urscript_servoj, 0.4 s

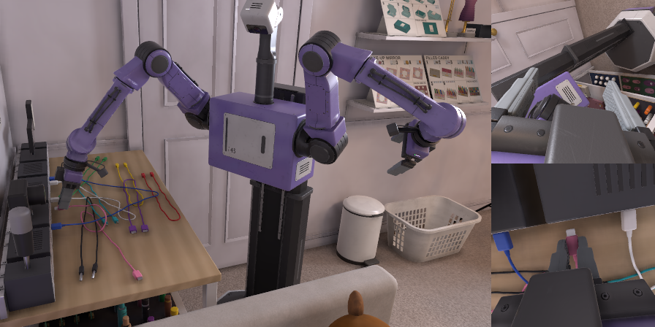R joints 139 1 -20 105 29 -22 -1, 536 -409 56, 28 -16 -95, -49 -87 0, 16. L joints 157 -6 -90 124 30 -119 63, 35 437 304, -47 -57 -67, 69 24 -69, 94. Torso joints 686. Base. Camera 1177 722 675, -77 -53 -36, -59 81 5
servoj([2.4283, 0.0217, -0.3524, 1.8283, 0.5076, -0.3777, -0.0136]) # right
rq_move(213) # right
servoj([2.7332, -0.0973, -1.5688, 2.1685, 0.5322, -2.0705, 1.0967]) # left
rq_move(0) # left
set_torso([0.686])
set_base([0.000, 0.000, 0.0000])

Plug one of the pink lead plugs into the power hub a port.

servoj([2.4062, 0.0326, -0.3486, 1.8155, 0.5042, -0.3595, -0.0201]) # right
rq_move(255) # right
set_base([0.000, 0.000, 0.0004])
